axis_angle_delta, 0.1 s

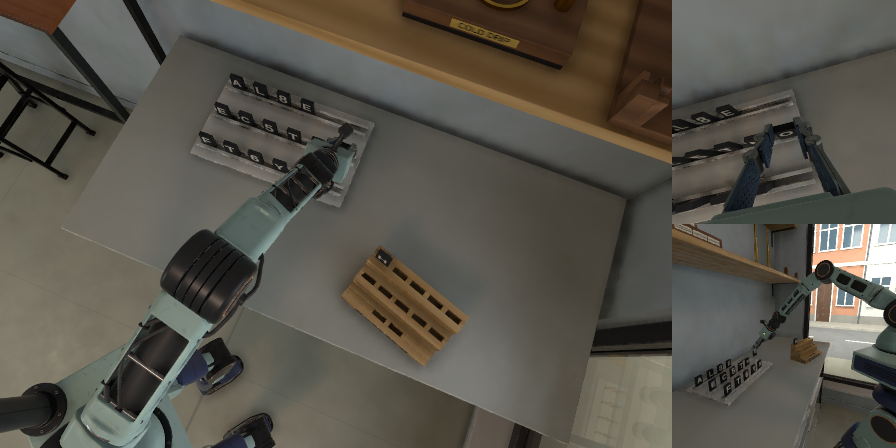R 691 359 131, 51 39 -76, 60 -80 0, 35. Base. Camera 408 -64 1147, 16 24 -96, 86 -51 1

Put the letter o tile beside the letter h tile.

position: -1.5 -3.4 3.9; rotation: -0.02 -0.01 -1.00 2.1; gripper: 2.6
